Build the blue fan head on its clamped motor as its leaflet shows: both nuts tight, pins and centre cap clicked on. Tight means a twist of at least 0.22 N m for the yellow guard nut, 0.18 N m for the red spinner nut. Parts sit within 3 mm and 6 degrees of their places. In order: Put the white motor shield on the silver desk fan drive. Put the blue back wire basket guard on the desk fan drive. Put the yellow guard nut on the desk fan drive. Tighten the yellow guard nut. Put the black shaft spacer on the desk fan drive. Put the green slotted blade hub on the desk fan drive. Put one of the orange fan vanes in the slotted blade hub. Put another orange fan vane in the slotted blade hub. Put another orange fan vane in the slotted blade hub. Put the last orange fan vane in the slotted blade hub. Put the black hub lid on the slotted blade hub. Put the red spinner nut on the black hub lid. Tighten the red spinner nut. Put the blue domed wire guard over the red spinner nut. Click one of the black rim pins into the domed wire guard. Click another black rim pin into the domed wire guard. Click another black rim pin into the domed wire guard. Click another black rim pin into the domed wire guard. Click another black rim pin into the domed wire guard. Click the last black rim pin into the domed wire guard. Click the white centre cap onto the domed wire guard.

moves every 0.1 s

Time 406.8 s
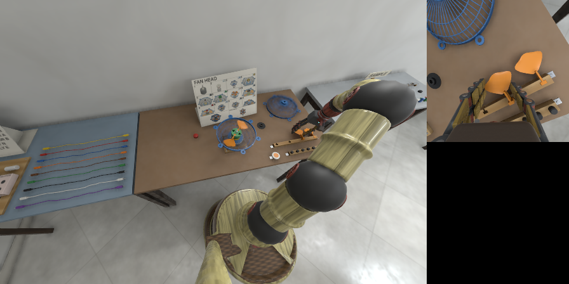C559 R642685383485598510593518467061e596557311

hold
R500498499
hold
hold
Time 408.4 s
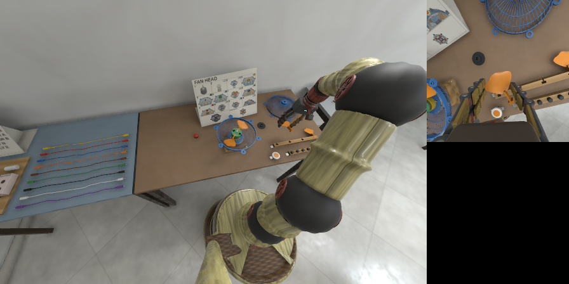C559 R608661382485599506598515490061e573540299

R430480495500483501500
R429481495500483502500
R429483495499483502500
R429485495499484502500
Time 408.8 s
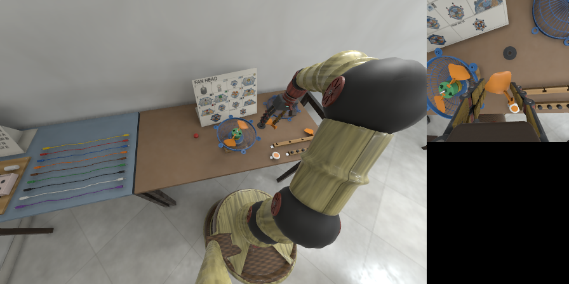C559 R580654380484599502598516513061e562535292

R428487495500485501500
R428489495500485502500
R428491495500486502500
R429494496500488503500
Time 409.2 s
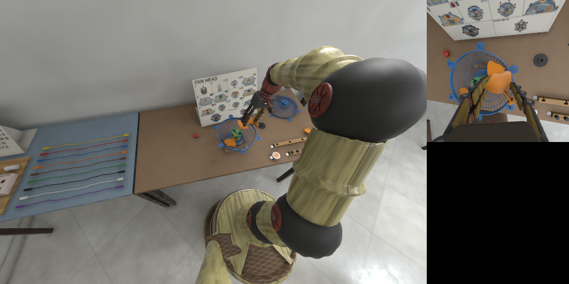C559 R552650379484599498593516533061e553532288

R433499496500491502500
R441503496500494502500
R455508496
R470511497
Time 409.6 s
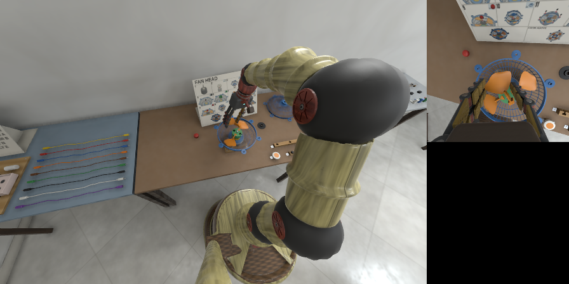C559 R531650377483599497590516541061e548532288

R485513498
R494513500
R499510500
R500506500
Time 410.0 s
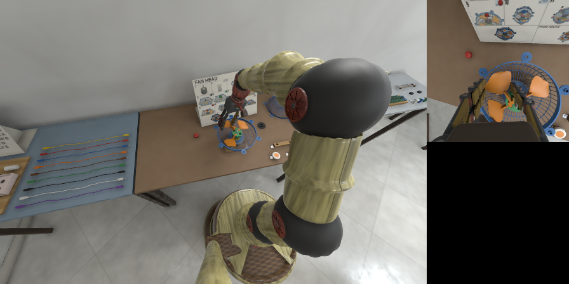C559 R524656377482598497589518541061e546534290

R501502499
hold
hold
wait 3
R502499499
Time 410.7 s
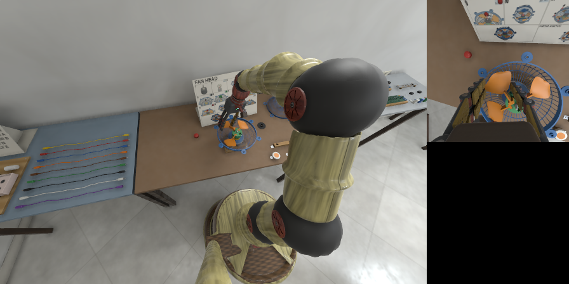C559 R524657377482598497589518541061e546534290

hold
hold
R502498499
hold
hold
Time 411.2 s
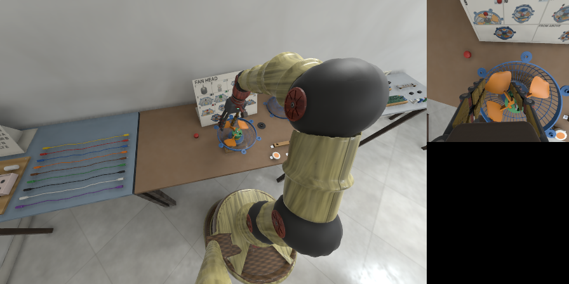C559 R525657377482598497589518541061e547534290

hold
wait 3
R501498499501499499500
R501499499
R501500499
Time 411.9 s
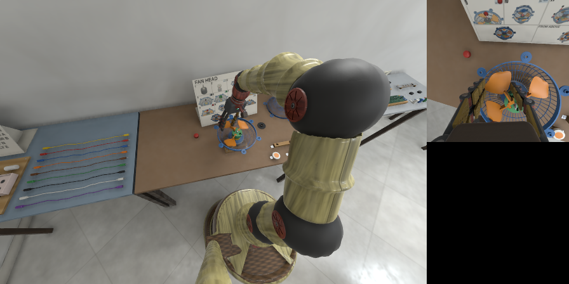C559 R525657377483599497589516542061e546534290

R501502499
R501503499
R501503499
R501502499
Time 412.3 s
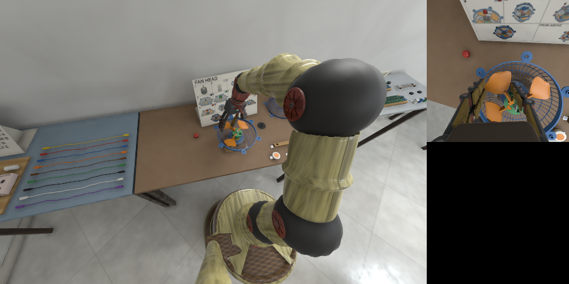C559 R525659377483599497589517542061e546534291

R501502500
R501503499
R501502499
hold
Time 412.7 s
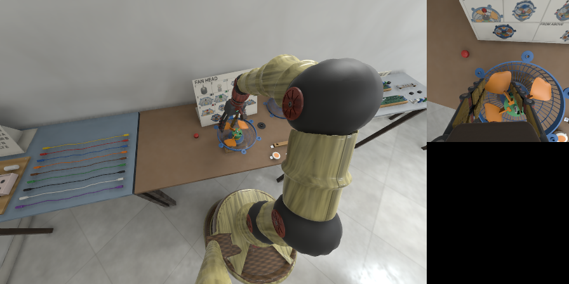C559 R525661377483599497589516542061e546535292

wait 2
R501500499
R501502499501499501500
R501503499
R501503499
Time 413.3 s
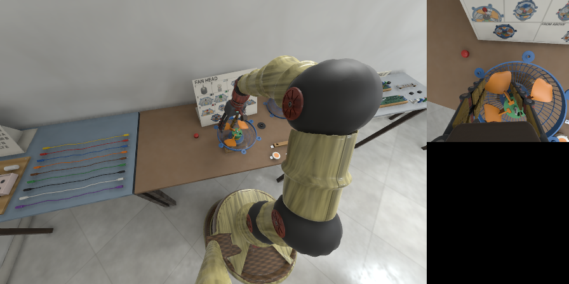C559 R525662377482598498589517543061e546535292

R501502499501500501500
R501503499
hold
R501500499500500501500
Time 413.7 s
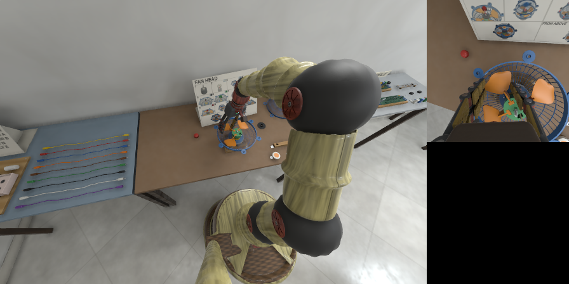C559 R525663377481598499589517543061e546535292

hold
hold
hold
R501498499500499500510
hold
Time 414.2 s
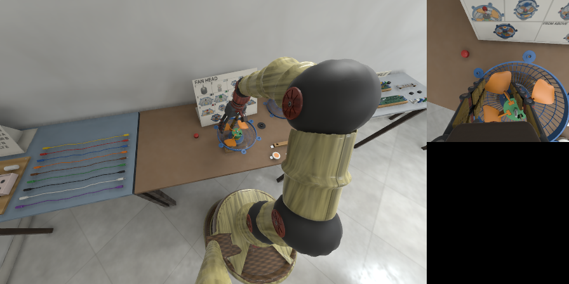C559 R525663377481598498588518544061e547535292

R501498499500500500500
hold
hold
hold
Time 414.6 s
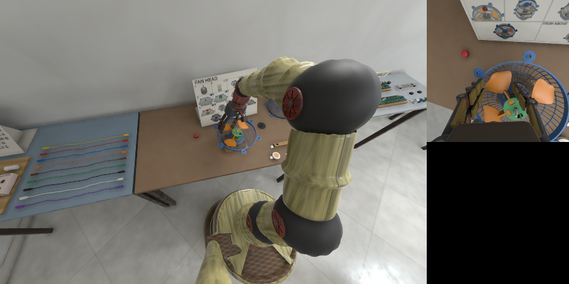C559 R525663377481598498588518543071e547535292

hold
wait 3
R501492500
R501485500
R504474500
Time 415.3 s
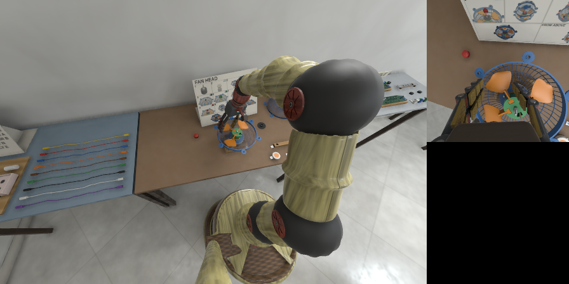C559 R525661377481598498588518543071e547534291

R511469499500501500500
R527469502500503500500
R544477503499506500500
R560487506499508499500
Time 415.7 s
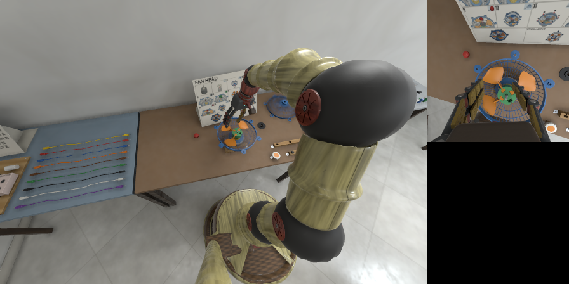C559 R532651378481598499589518541071e550532286

R569495506499510499500
R573501506498512499500
R573504506498513498500
R573507506498513498500
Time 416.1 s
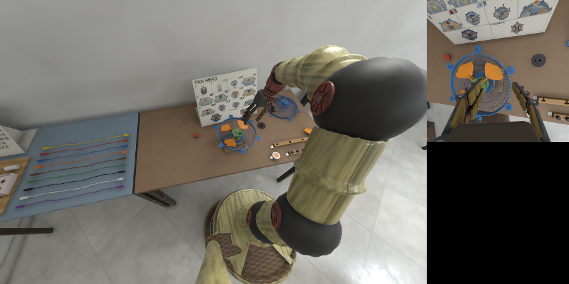C559 R562649381481598500595519525071e556533289

R572509505499514498500
R572511505499515498500
R571512505499515498500
R571514506499515498500
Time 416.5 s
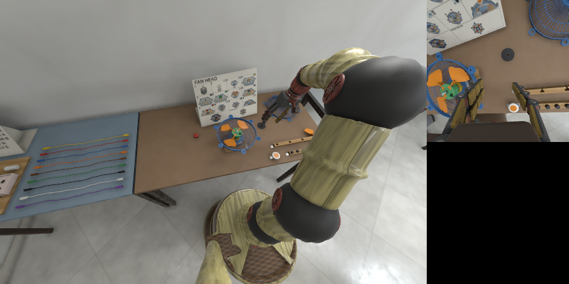C559 R590654383482598502598518506071e566537296

R571515506499514498500
R571516506499514498500
R570517505499514498500
R569518505499514498500
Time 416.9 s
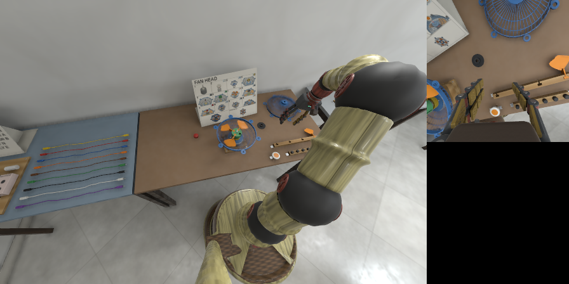C559 R618660385483598503597517486071e580543304

R568519505499513498500
R568521506499511498500
R567523506500510498500
R562524505500507498500
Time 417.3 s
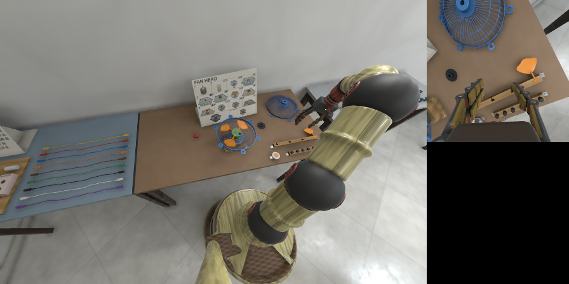C559 R642667387484599504595516472071e595554312

R555524503500504498500
R542521503501502498500
R528518502
R515515501
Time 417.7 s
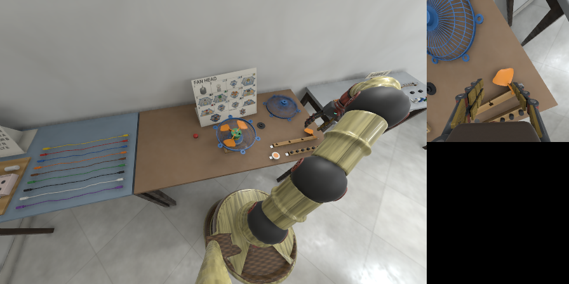C559 R662678389485599505593516466071e606565316

R507513500
R502509500
R500506499
hold
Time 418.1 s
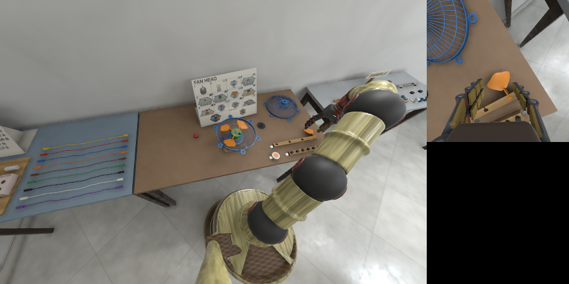C559 R665682389486599505593515467071e608568318

R499500499500500500500
hold
hold
hold
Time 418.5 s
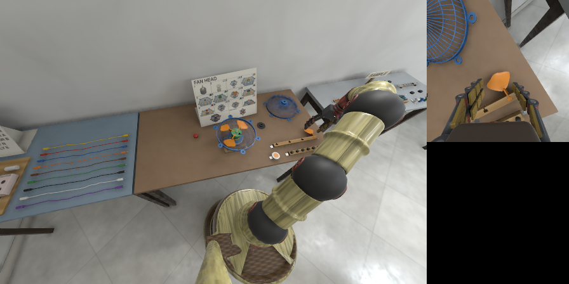C559 R665683389486599505593515467071e608568318

hold
hold
R497497498
hold
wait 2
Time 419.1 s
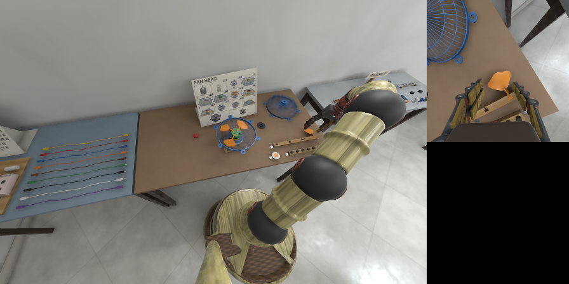C559 R664682389486599505593515467071e608568318

hold
hold
R499498499
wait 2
R498501497
R497504495
R497509495
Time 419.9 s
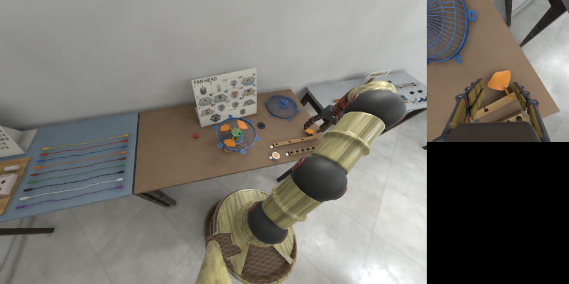C559 R664684388486599505593515467071e608568317

R498512497
R499513498
R499510499
R499505499
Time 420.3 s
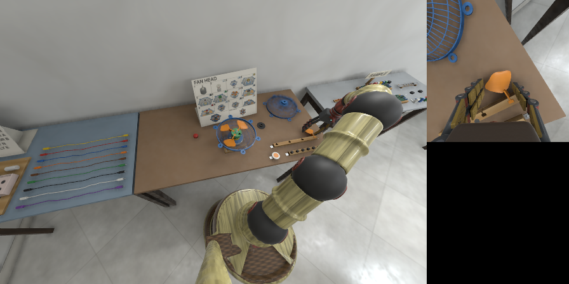C559 R663689388486599505593515467071e609570318

R499502499
R499500499
hold
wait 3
R499500499500500500460
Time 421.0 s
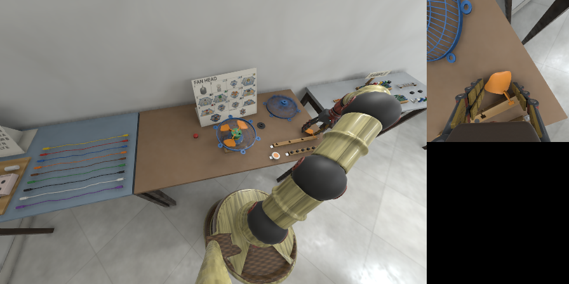C559 R664690388486599505593515467071e609570319

R499500499500500500460
R499500499500500500460
hold
hold
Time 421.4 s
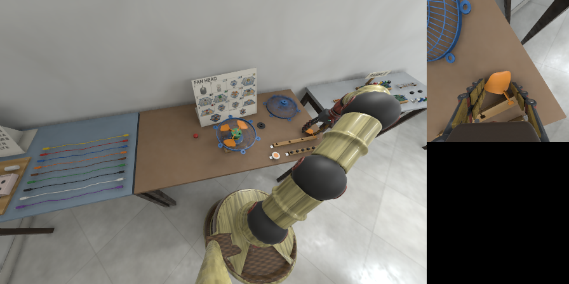C559 R664690388486599505593514467063e609570319

R498500499501500501460
R499500499501500501490
R499500499500500501490
R499500499500500500490
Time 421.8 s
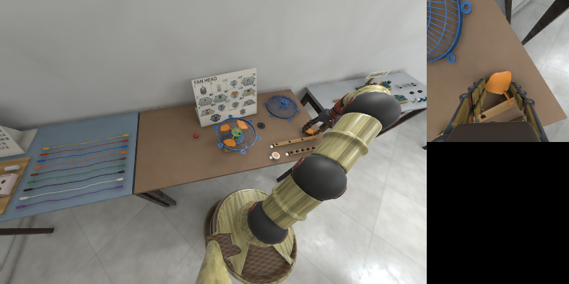C559 R664690388486599505593515467061e609570319

hold
hold
R499498498503500501500
R499495498505500502500
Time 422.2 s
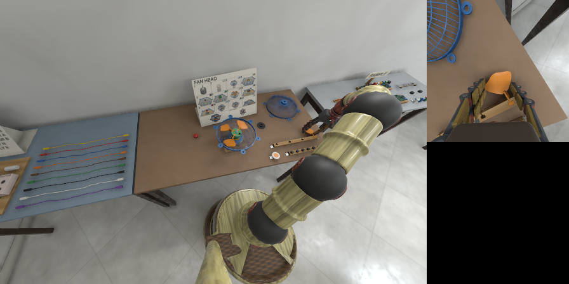C559 R664690388486599507593516467061e609570318

R499495498505500501500
hold
hold
hold
hold
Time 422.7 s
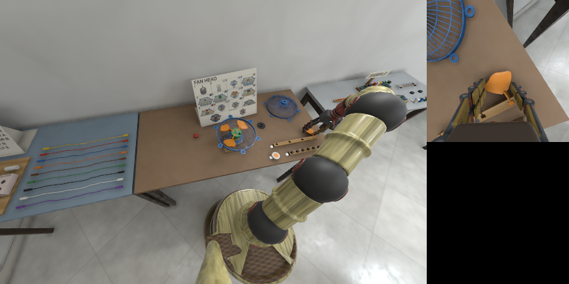C559 R663689388485598510593517468061e609569316

hold
hold
R499495499
R499493499
R499491499
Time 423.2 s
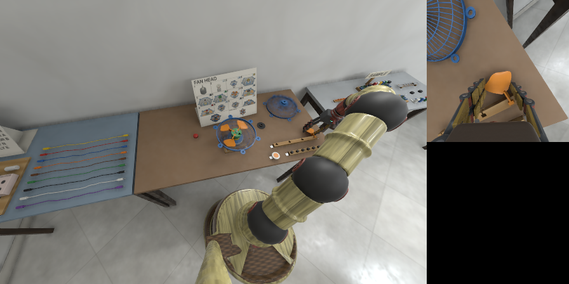C559 R663688388485598510593517467061e608568316

R499492499
R499492499
R499492499500500501500
R499492499
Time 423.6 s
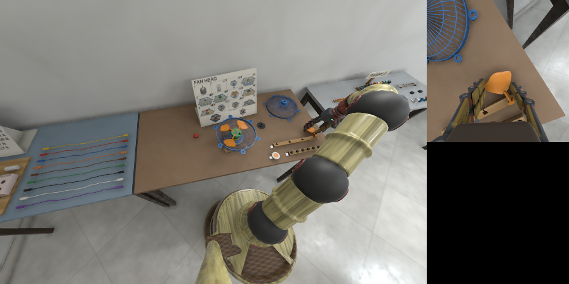C559 R663685388484598510593518468061e608567316

R500492499
hold
hold
hold
hold
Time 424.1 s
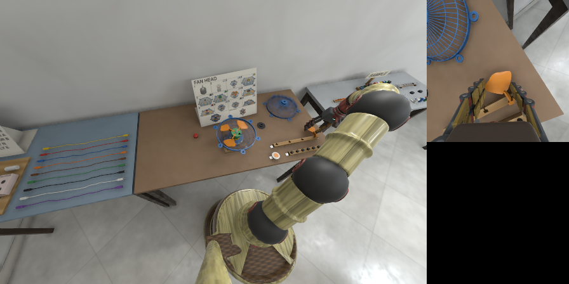C559 R664684388484598510593518467061e608567316

R499495499
R499492498
R499487498
R496483498500501500500
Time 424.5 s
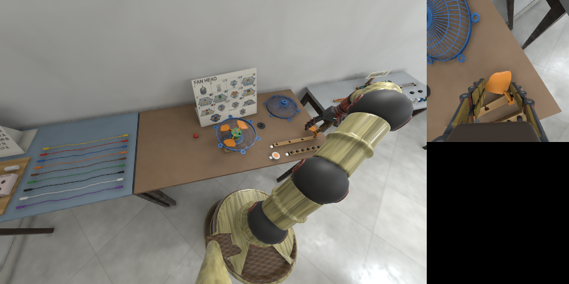C559 R663681388484598510593518467061e607566315

R487475497499506499500
R474469494497514499500
R457466489496525499500
R444468485495533499500
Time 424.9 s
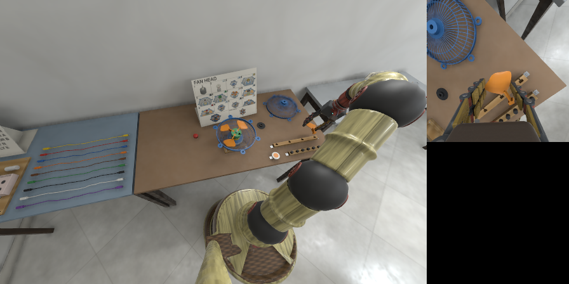C559 R651670385489599510582515445061e598556310

R438472484494540499500
R437475484494543499500
R438480485495545499500
R440482485497546499500
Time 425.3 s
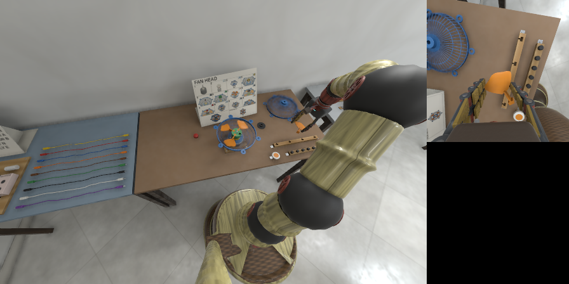C559 R627661380498600508537508407061e580542300

R442483485498546498500
R442485485499546498500
R442486485500545498500
R442487486501545498500
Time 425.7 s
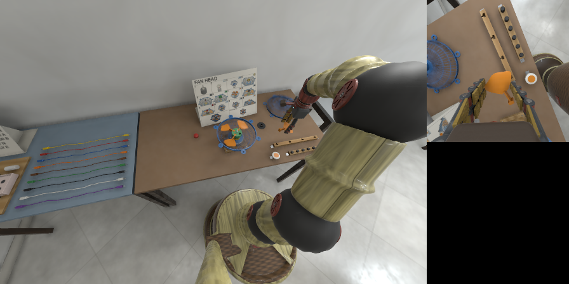C559 R605656374507600507475508403061e565534289

R440488485502544498500
R438489484502544498500
R435491484503542498500
R433492483504540498500
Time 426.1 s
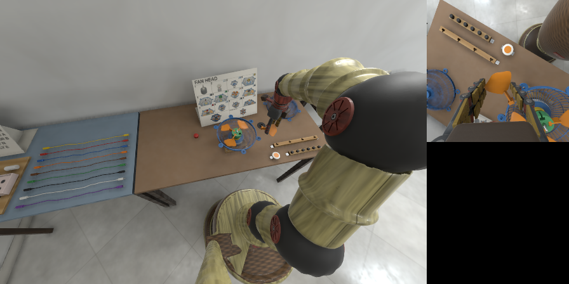C559 R580652369515599504426515434061e554531278

R434496484504532499500
R439498485503523500500
R452503488501512501500
R466506491500505501500
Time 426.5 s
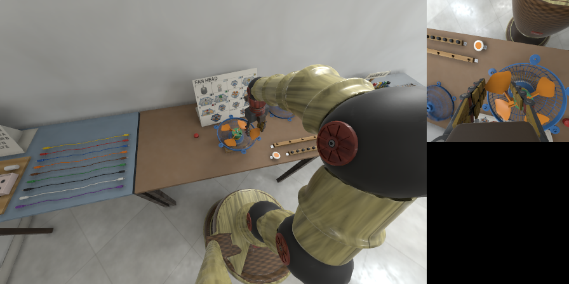C559 R560652364519598504412519457061e550530272

R480509495
R490511497
R497510498
R500506499
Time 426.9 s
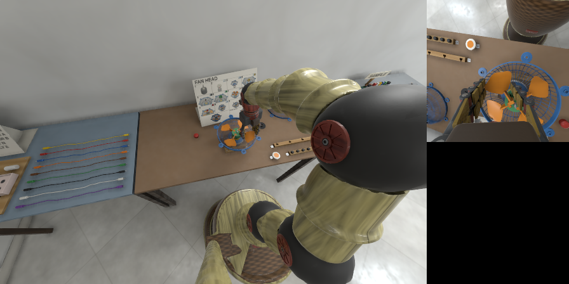C559 R554657362518598503411518458061e549530273

R501502500
R501500499
hold
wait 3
R502499500
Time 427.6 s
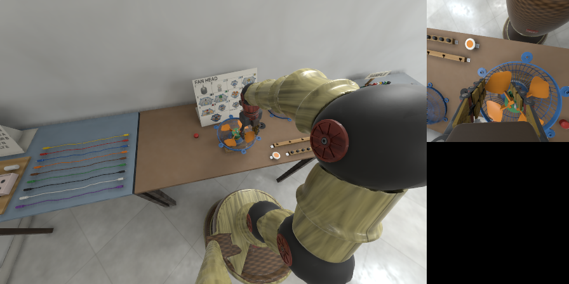C559 R554657362518598503411518458061e549531273

hold
hold
R501499499
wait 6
R499499498500500499500
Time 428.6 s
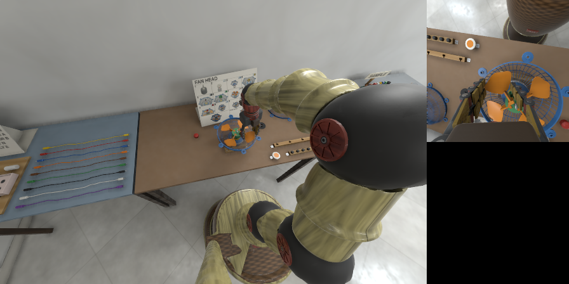C559 R554657363518598503411518458061e549531274

R499500498
R499501498
R500502499499500500500
R501503499
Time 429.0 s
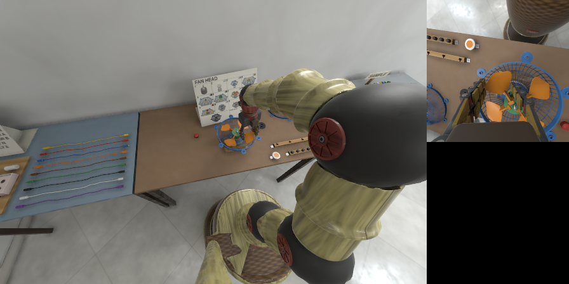C559 R554658362519598503411519458061e548531274

R501503500
R501503499
R501503499
R501503499
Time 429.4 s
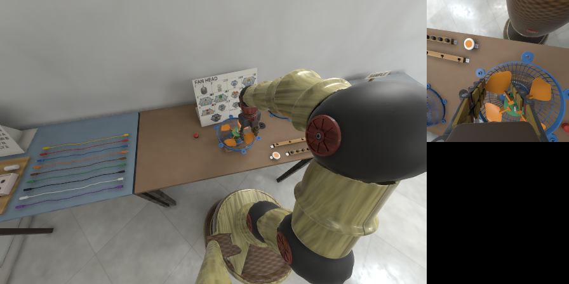C559 R554660362519598503411519458061e548531276

R501502499
hold
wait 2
R501500499
R501501499
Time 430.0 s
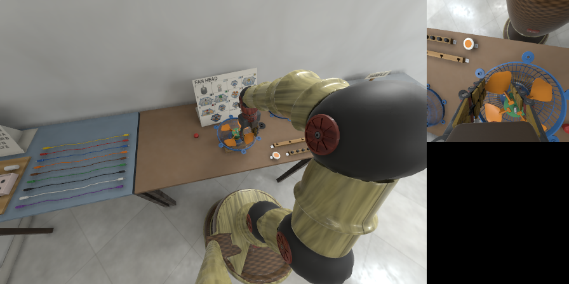C559 R554661362519598503411519458061e548531276

R501503499500500499500
R501503500500499499500
R501503500
R501502500499499499500
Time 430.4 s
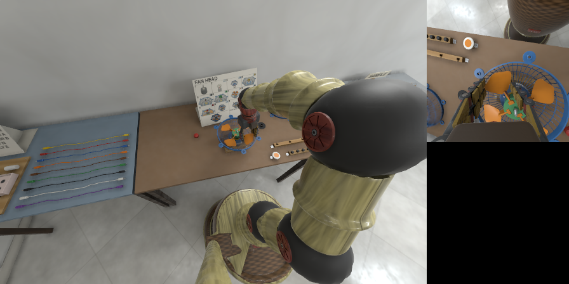C559 R554663362520598502412519457061e548532277

R501501499
hold
hold
R501499499500500500510
